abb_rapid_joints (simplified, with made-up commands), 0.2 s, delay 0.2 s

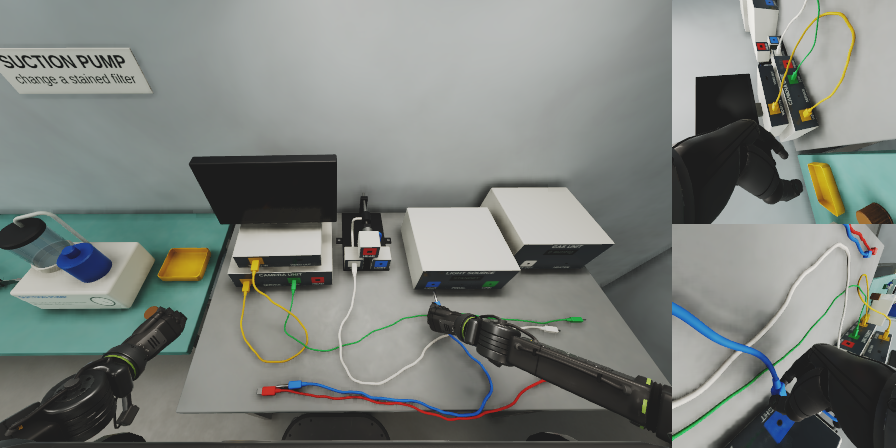R joints 7 63 -58 104 3 -17 -37, 406 -285 892, 77 -26 -59, -1 91 -42, 4, tips 13 28 104, 13 52 105, 6 38 53, -8 36 47, -18 35 42. L joints -66 61 15 132 -35 -26 26, 327 368 1022, 58 50 -64, -65 76 0, 18, tips 13 -18 105, 13 -61 105, 5 -36 62, -8 -34 56, -18 -33 50. Torso joints 923. Base. Head 0 50. Camera 128 0 1590, 65 0 -76, 0 -100 0
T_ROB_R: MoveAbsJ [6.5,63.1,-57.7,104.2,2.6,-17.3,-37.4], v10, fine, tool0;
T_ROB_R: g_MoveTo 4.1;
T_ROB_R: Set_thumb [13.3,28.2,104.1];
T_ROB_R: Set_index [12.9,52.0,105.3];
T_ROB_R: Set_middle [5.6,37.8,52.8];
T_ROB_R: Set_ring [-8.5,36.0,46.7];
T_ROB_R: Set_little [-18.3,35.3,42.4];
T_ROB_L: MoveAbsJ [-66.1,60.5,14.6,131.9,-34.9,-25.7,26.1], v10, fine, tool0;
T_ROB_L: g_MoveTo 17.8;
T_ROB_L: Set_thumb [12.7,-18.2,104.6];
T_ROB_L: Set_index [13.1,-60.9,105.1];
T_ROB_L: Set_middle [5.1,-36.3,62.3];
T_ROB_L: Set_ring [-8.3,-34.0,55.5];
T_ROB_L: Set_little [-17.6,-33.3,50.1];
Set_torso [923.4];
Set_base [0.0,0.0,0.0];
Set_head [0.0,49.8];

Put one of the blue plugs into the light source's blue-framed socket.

T_ROB_R: MoveAbsJ [13.8,64.2,-64.5,103.8,10.6,-18.6,-40.2], v150, fine, tool0;
T_ROB_R: g_MoveTo 0.0;
T_ROB_R: Set_thumb [15.0,37.9,101.0];
T_ROB_R: Set_index [14.3,42.4,102.3];
T_ROB_R: Set_middle [5.5,37.5,53.1];
T_ROB_R: Set_ring [-8.9,35.4,47.2];
T_ROB_R: Set_little [-18.0,35.3,42.3];
T_ROB_L: MoveAbsJ [-66.1,60.6,14.6,132.1,-34.8,-25.9,26.1], v10, fine, tool0;
T_ROB_L: g_MoveTo 17.7;
T_ROB_L: Set_thumb [12.6,-18.2,104.5];
T_ROB_L: Set_index [13.1,-60.5,105.0];
T_ROB_L: Set_middle [4.8,-36.6,62.1];
T_ROB_L: Set_ring [-8.4,-34.1,55.0];
T_ROB_L: Set_little [-17.3,-33.3,50.1];
Set_base [-0.1,0.0,0.0];
